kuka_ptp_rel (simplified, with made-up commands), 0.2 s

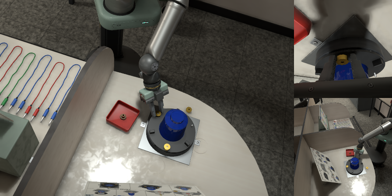R joints -38 54 -56 102 93 45 -84, 671 29 61, 48 15 -86, -31 95 -1, 29. Torso joints 438. Base. Camera 1218 -300 1169, -47 23 -85, 25 96 12

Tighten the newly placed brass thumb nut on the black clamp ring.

PTP_REL {A1 1.05, A2 -0.05, A3 0.26, A4 -0.05, A5 0.30, A6 0.88, A7 -1.67}
GRIP(28.1)
